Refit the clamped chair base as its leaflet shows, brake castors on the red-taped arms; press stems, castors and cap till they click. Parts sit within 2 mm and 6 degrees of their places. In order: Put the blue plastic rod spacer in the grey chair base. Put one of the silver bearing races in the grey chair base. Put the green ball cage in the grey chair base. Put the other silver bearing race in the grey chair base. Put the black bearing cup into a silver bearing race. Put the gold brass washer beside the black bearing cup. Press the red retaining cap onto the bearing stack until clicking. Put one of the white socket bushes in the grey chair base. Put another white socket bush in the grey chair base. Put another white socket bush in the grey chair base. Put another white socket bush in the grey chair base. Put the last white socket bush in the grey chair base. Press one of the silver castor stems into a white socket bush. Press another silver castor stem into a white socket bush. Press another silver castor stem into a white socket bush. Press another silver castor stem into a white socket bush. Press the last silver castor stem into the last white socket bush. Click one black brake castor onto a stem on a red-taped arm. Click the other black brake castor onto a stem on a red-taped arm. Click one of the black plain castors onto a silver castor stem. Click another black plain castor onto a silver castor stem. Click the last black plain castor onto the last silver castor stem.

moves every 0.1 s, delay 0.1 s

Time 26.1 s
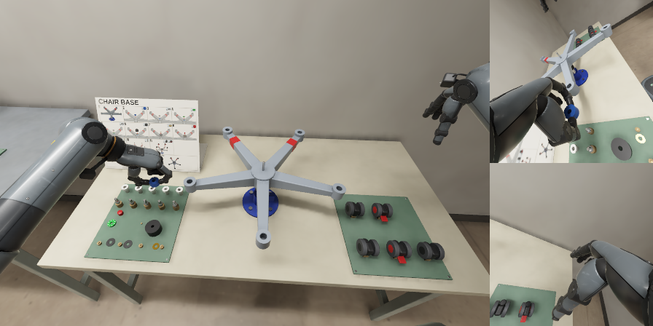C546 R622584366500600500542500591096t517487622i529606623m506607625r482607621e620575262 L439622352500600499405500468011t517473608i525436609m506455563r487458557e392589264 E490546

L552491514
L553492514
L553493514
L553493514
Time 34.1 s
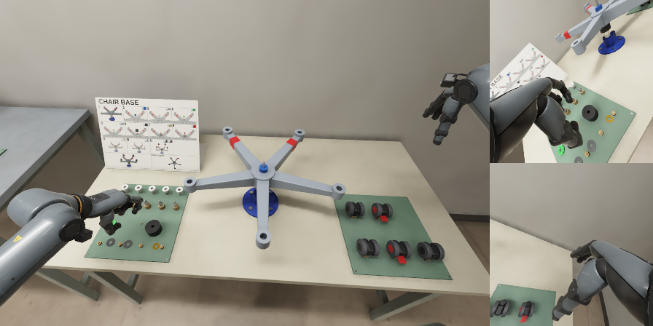C546 R622584366500600500542500591096t517487622i529606623m506607625r482607621e620575262 L410643330501600501461501408022t517481608i526427609m506456575r487460566e382592220 E490546

L478547497499491501500
L487543499500492501500
R500500500 L494538499500493501500
L499529499500495501500
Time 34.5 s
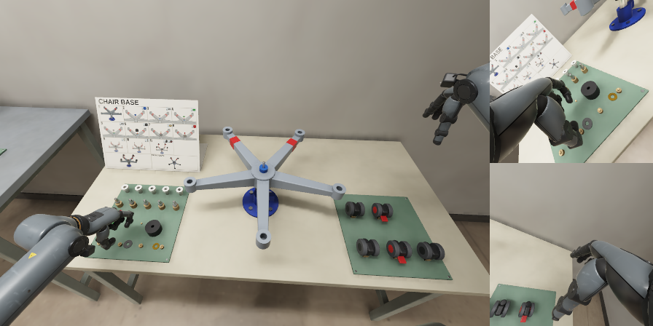C546 R622584366500600500542500591096t517487622i529606623m506607625r482607621e620575262 L401662328501600500473500404022t517481608i526427609m506456575r487460566e388599218 E490546

L500519500
L500511500501499500500
hold
L500501499
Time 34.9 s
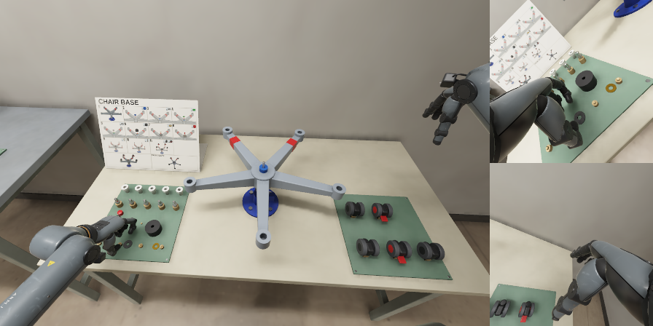C546 R622584366500600500542500591096t517487622i529606623m506607625r482607621e620575262 L401670328500600500477500403022t517481608i526427609m506456575r487460566e390602219 E490546

hold
L500500500
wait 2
L499504500
L499510500499500501500
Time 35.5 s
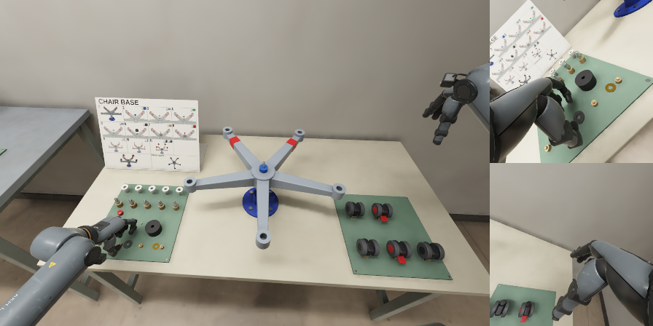C546 R622584366500600500542500591096t517487622i529606623m506607625r482607621e620575262 L401670328500600500477500403022t517481608i526427609m506456575r487460566e390602219 E490546

L499513501
L500514501500500500500
L500512500
L500508499
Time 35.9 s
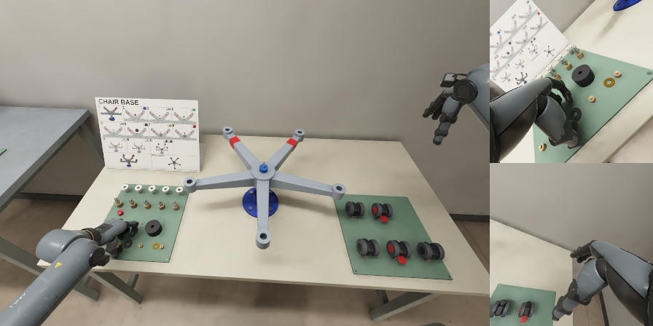C546 R622584366500600500542500591096t517487622i529606623m506607625r482607621e620575262 L401676328500600499477499403022t517481608i526427609m506456575r487460566e392604220 E490546

L500503500
hold
L500503500
hold
R500500500 L501503500t500498500i500502501
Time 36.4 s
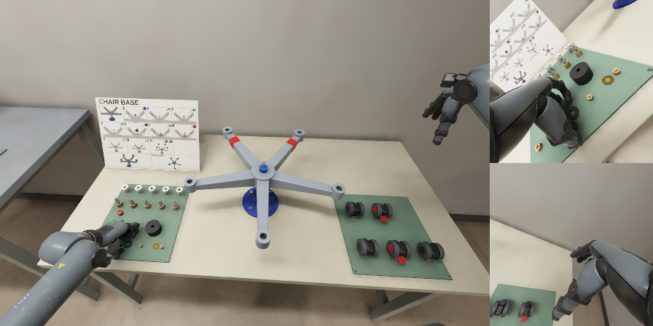C546 R622584366500600500542500591096t517487622i529606623m506607625r482607621e619575262 L400677329500600500477500403022t517481607i526427608m506456575r487460566e392604221 E490546

Lt500495500i500504500
hold
Li500504500
Li500504501
L499502498t500498501i500504501
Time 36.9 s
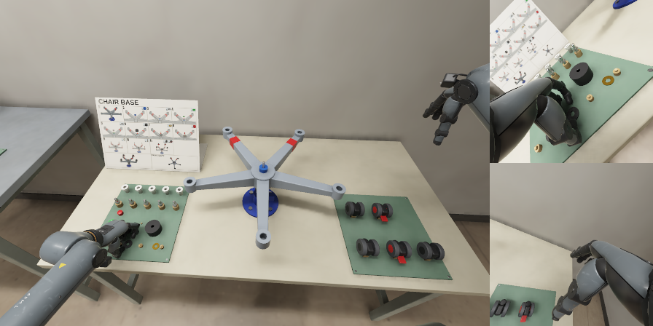C546 R622584366500600500542500591096t517487622i529606623m506607625r482607621e619575262 L401677329500600500477500403016t517477607i526432608m506456575r487460566e392604221 E490546

R499500501 Lt500498501i500504501
Lt500497500i500505500
L500503499t500497500i500505500
Li500502500
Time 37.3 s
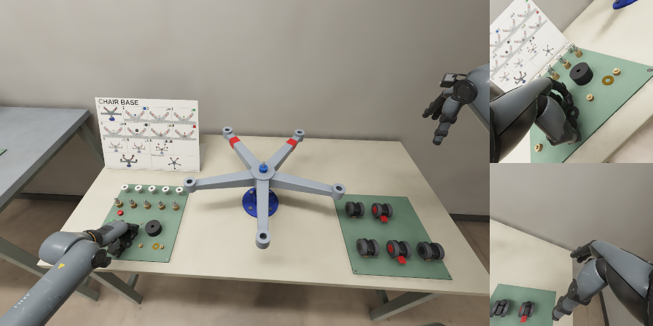C546 R622584366500600500542500591096t517487622i529606623m506607625r482607621e619575262 L400677329500600500477500403012t517475607i525436609m506456575r487460566e392604220 E490546

Lt500499499i500502499m500500499
Lt500497499i500503498m500500497r500500497
hold
Lt500496499i499505498m500500497
L500501500m500500497r500500497
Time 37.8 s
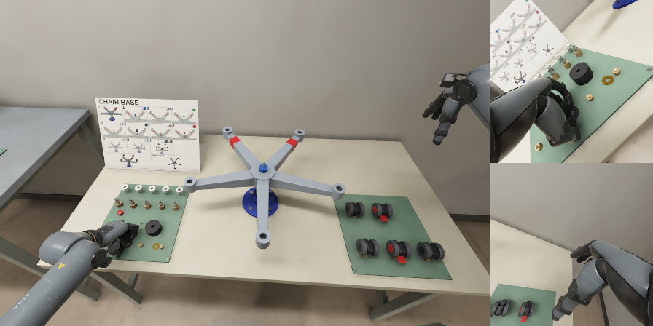C546 R622584366500600500542500591096t517487622i529606623m506607625r482607621e619575262 L400677329500600500477500403011t517474607i526436609m506456572r487460563e392604220 E490546

L500496500
R500500500 L500488500t501497499m500500497r500500497
L500480500
R500499499 L500474500500501500500m500500497r500499498
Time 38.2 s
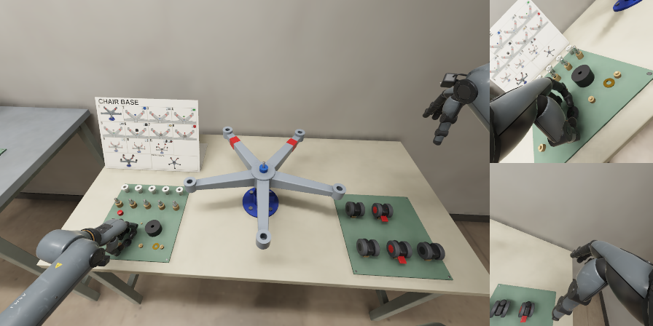C546 R622584366500600500542500591096t517487622i529606623m506607625r482607621e620575261 L401672328500600500477500403011t517474608i526436609m506456568r487460560e391602219 E490546

L503465501
L506456502500502500500
L512451504m500499498r500499498
L516450506500502500500
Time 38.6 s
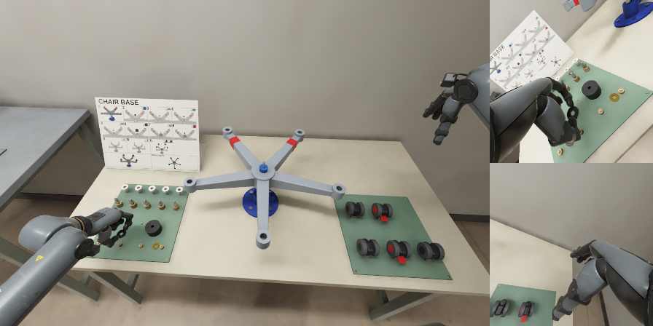C546 R622584366500600500542500591096t517487622i529606623m506607625r482607621e620575262 L404654329499600500475500403011t517474608i525436609m506456566r487459559e386597218 E490546

L522452509500502500500
L528455511499502499500
L534459513499502499500
L538463514500503500500
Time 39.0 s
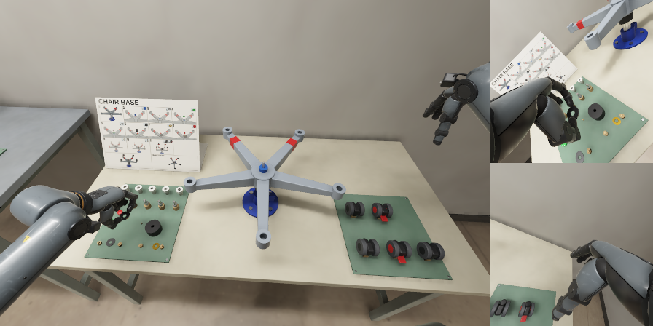C546 R622584366500600500542500591096t517487622i529606623m506607625r482607621e620575262 L415634334500600500472500404012t517474608i525436609m506455565r487458558e384594225 E490546

L541469516500503500500
R500500500 L544473517500503500500
L546477518500503500500
L548481518500504499500
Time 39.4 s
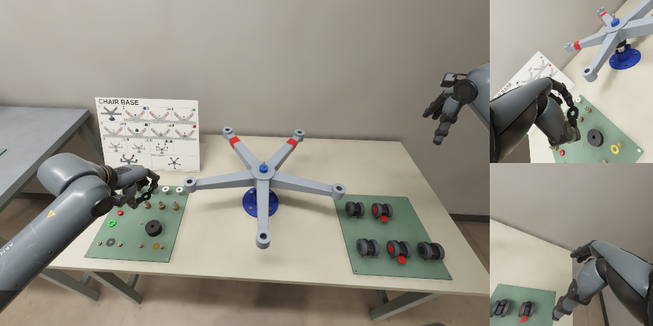C546 R622584366500600500542500591096t517487622i529606623m506607625r482607621e620575262 L434622341499600500468500405012t517474608i525436609m506455565r487458558e387596241 E490546

L549484518
R500500500 L549487518500502500500
L550490519501503500500
L551492519501503500500
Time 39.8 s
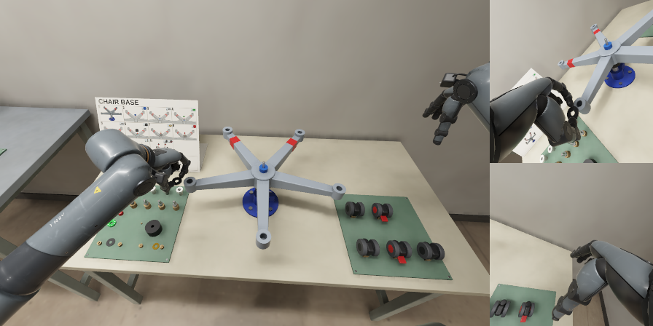C546 R622584366500600500542500591096t517487622i529606623m506607625r482607621e620575262 L456617350500600500463500407012t517474608i525436609m506455565r487458558e396598259 E490546

L551493519500502500500
L550493519500502499500
L551494518501503499500
L551495518501504500500
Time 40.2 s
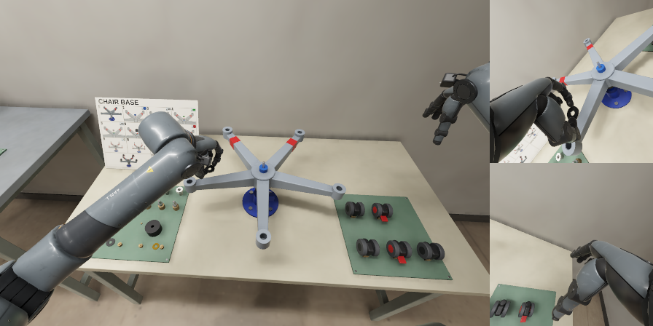C546 R622584366500600500542500591096t517487622i529606623m506607625r482607621e620575262 L478614358500600499460499408012t517474608i525436609m506455565r487458558e410596275 E490546

L551496519501504500500
L550498519501503499500
L548501518
L546504517501501500500
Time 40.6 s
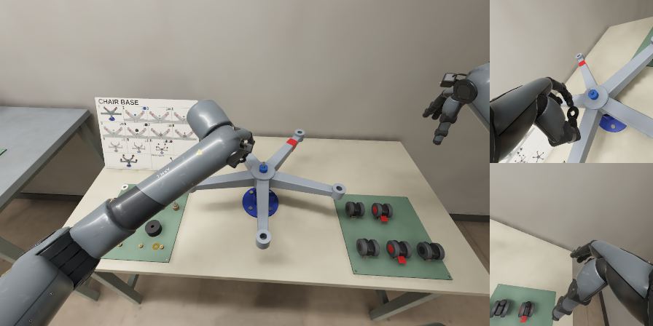C546 R622584366500600500542500591096t517487622i529606623m506607625r482607621e620575262 L500613366500600499456499410012t517474608i525436609m506455565r487458558e426592286 E490546

L538509514e524483517
L526513510501501499500e510481514
L513514506e502488508
L503512502e498496502
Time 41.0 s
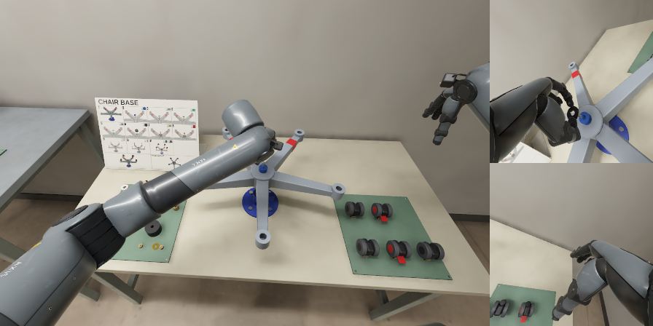C546 R622584366500600500542500591096t517487622i529606623m506607625r482607621e619575261 L513618371499600500455500411012t517474608i525436609m506455565r487458558e433585292 E490546

L499507501e497499500
L499503500
hold
hold
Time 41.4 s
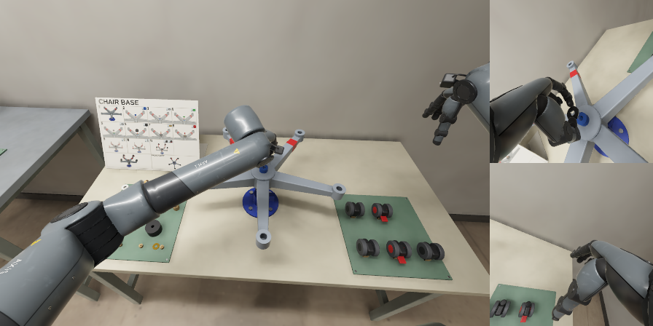C546 R622584366500600500542500591096t517487622i529606623m506607625r482607621e620575262 L513620371500600500455500411012t517474608i525436609m506455565r487458558e433585292 E490546

hold
Li500504499
R500500499 L500499500
L500499500
L500499500
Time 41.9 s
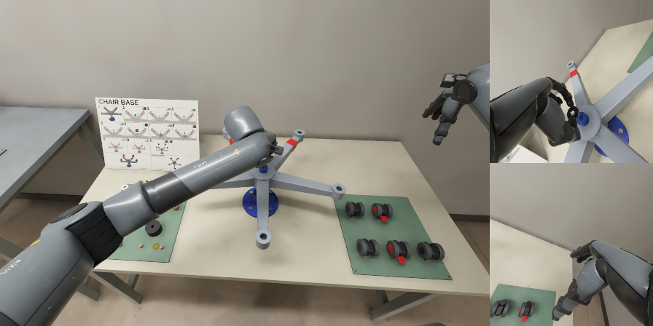C546 R622584366500600500542500591096t517487622i529606623m506607625r482607621e620575261 L513620371500600500455500411011t517473608i526436609m506455565r487458558e433585292 E490546

R500499500
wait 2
R499500500 L499500500
L498502500500500501500
L498505500501500501500
L498507501
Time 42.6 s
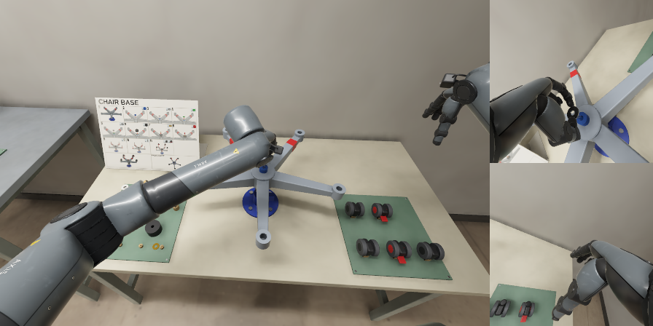C546 R622584366500600500542500591096t517487622i529606623m506607625r482607621e619575261 L512620371500600500455500411011t517473608i526436609m506455565r487458558e432585292 E490546

L499508500501500500500
L500509500
L500511500
L500513500
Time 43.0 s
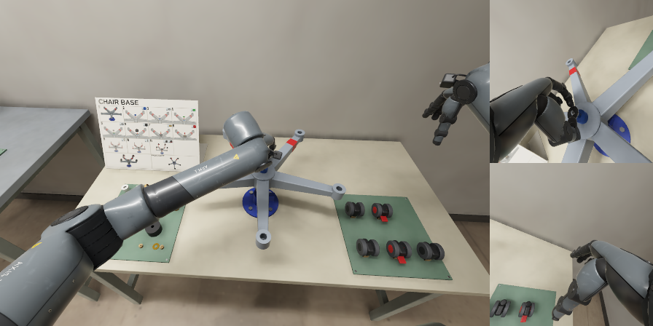C546 R622584366500600500542500591096t517487622i529606623m506607625r482607621e620575262 L512624371499600502455501411011t517473608i526436609m506455565r487458558e433587291 E490546

R500500501 L500514500
L500510500
hold
Lt500497499i499505498
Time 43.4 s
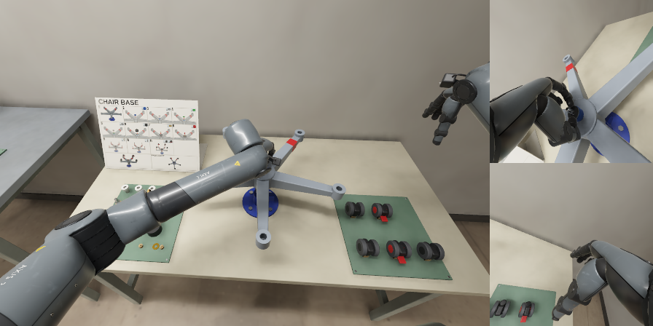C546 R622584366500600500542500591096t517487622i529606623m506607625r482607621e620575262 L512629371499600502455501411010t517473608i525437609m506455565r487458558e433588290 E490546

hold
hold
hold
Li500504499
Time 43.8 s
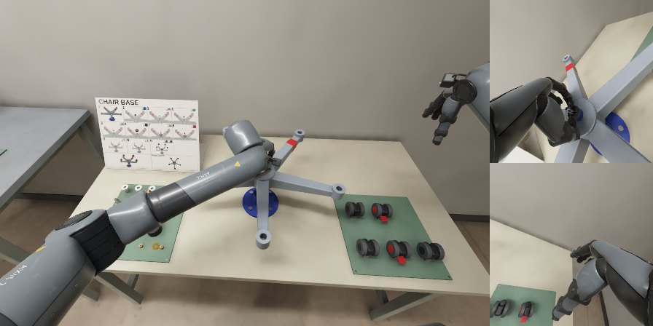C546 R622584366500600500542500591096t517487622i529606623m506607625r482607621e620575262 L512629371499600502455501411010t517473608i525437609m506455565r487458558e433588290 E490546

Lt500499500i500501500
Lt500501500i500499500
Lt500502500i500498500
Lt500503500i500497500
Lt500503500i500496500m500500501
Lt500507500i501491499m500501505r500501504
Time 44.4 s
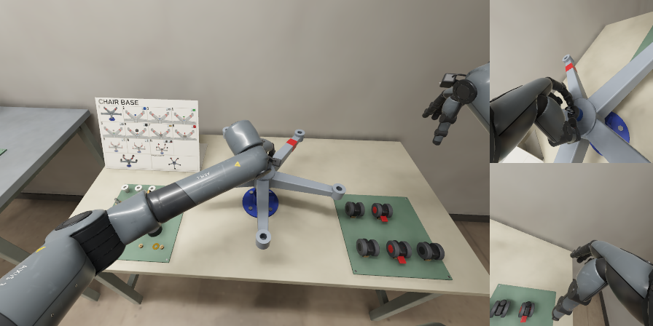C546 R622584366500600500542500591096t517487622i529606623m506607625r482607621e619575262 L512629371499600502455501411014t517475608i526434609m506455565r487458558e433588290 E490546

Lt501505500m500501507r500501505
Lm500501507r500501505
Li500499500m500500505r500501505
Lr500501504
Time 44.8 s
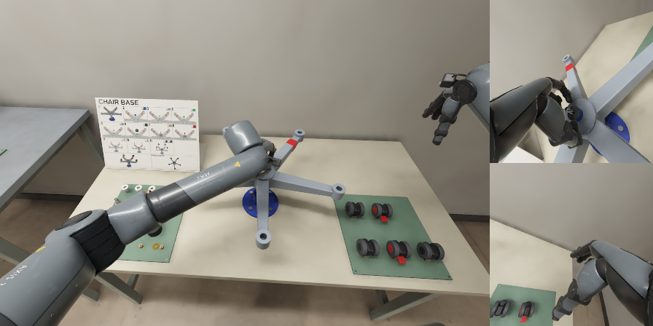C546 R622584366500600500542500591096t517487622i529606623m506607625r482607621e619575262 L512629371499600502455501411022t518480608i526427609m506457573r487459563e433588290 E490546

hold
Lm500500501r500500502
hold
L500498500
L500491500
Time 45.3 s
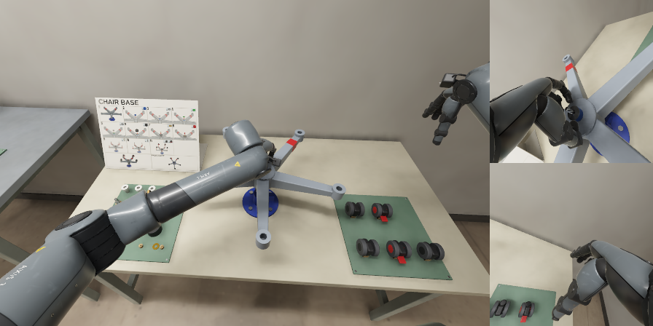C546 R622584366500600500542500591096t517487622i529606623m506607625r482607621e619575262 L512629371499600502455501411022t518480608i526427609m506457575r487460567e433588290 E490546

L500484500
L499480499
L498479500
L492484500500499500500
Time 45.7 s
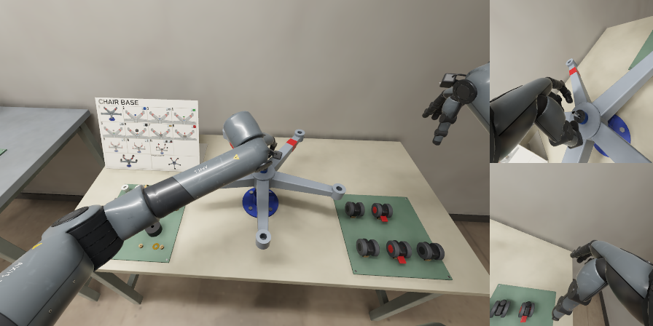C546 R622584366500600500542500591096t517487622i529606623m506607625r482607621e619575262 L512621371500600502455501411022t518480608i526427609m506457575r487460567e432586292 E490546

L484491500
L472496500500498500500
L462499500500495500500
L455502499499490500500e471504489
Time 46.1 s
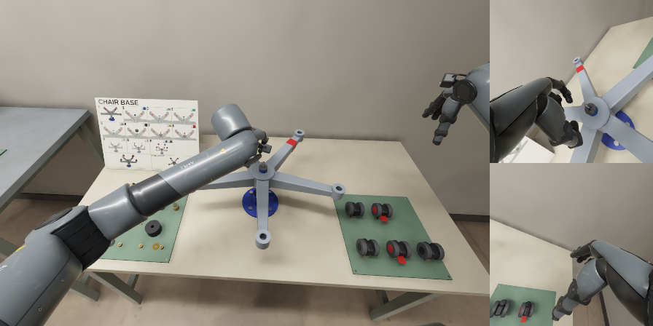C546 R622584366500600500542500591096t517487622i529606623m506607625r482607621e619575262 L501618371499600502459502409022t518480608i526427609m506457575r487460567e424587289 E490546

L451503499499485500500
L448503500500485500500
L446505500499486500500
L446505499499488500500
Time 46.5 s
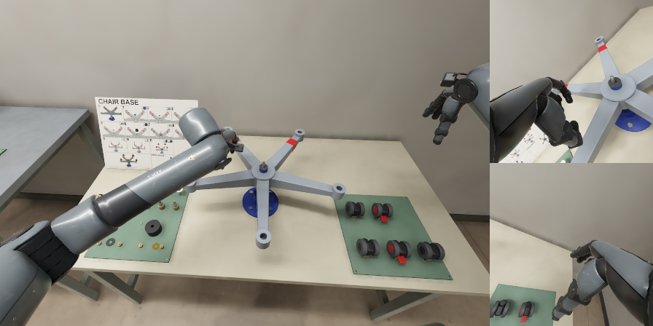C546 R622584366500600500542500591096t517487622i529606623m506607625r482607621e619575262 L478619371499600501480501402022t518480608i526427609m506457575r487460567e412589282 E490546

L445505497500489500500
L446505496500489501500e474500479
L446505495499488501500e475498479
L446505493499488500500e476499477
